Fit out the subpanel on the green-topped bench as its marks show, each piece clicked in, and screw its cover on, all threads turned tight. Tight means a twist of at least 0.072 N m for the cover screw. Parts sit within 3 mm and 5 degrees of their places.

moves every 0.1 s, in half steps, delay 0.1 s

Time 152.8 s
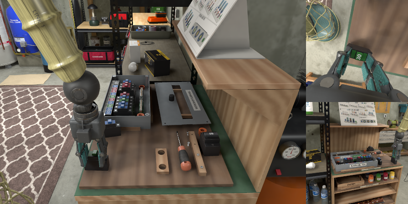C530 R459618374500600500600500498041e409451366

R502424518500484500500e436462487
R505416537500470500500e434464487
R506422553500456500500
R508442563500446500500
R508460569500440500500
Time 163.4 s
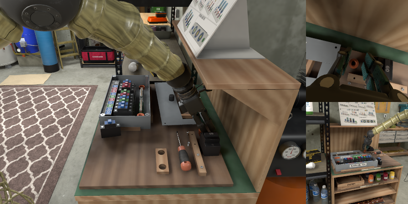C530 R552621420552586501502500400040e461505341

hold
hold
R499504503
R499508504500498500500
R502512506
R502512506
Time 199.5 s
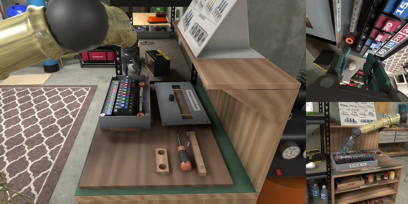C530 R479603509501585553400504494048e466521363

R589496445434492487500e475476579
R591500444435492489500e472484595
R591502446434492487500e468496602
R589506447432492488500e467514611
R589510445431492491500e466532618
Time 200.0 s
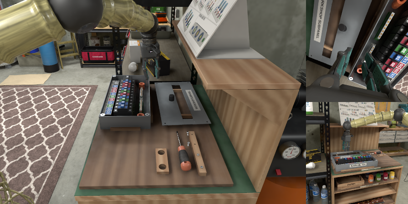C530 R503603494508600497402508482039e459516383

R589518445433492492500e466550618
R584528449435490491500e466572612
R565534462451492492500
R542540475466496495500
R522532486482500496500
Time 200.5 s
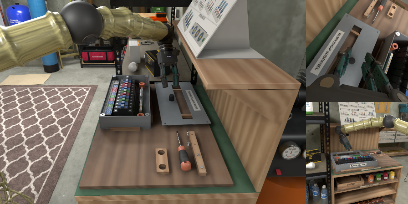C530 R523609481514585449404501473039e452531411

R509522495
R502512499
R500506500
hold
hold
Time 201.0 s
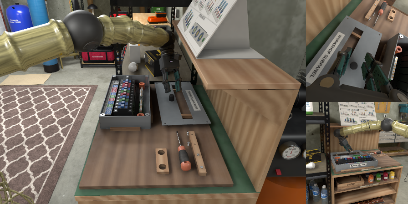C530 R525614480516582445404500473039e450537416

hold
R500504500500498500500
R500510500
R500520500500498500500
R498528501502498499500
R498528501
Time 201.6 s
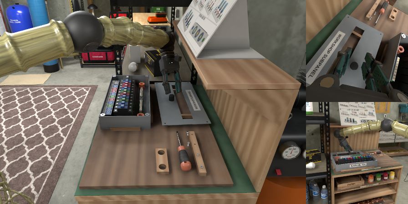C530 R525615480516582445404500473039e451538416

R500522500
R500514500
R498508501
hold
hold
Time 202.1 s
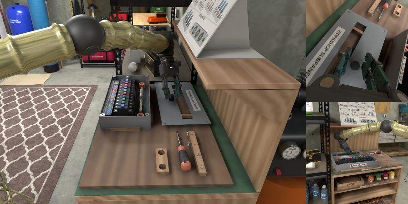C530 R525621480517582445404501472039e451540416

R500500500500500500474
hold
hold
hold
hold
